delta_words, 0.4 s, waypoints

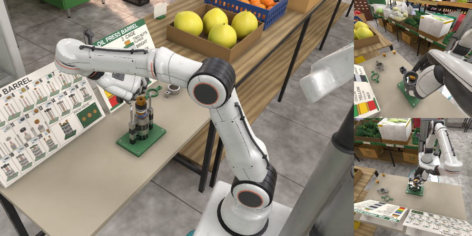R -128 712 922, 3 87 49, 100 1 -8, 32, tips 21 29 177, 22 101 178, 9 64 89, -14 61 79, -31 59 72. Base. Camera 959, 4 67 74, 100 -6 0

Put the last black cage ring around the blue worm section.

R right 37 down 1 near 3 cw 1 tipright 1 close 15t502528494i503472493m500499500r500500500l501500500 B500500500
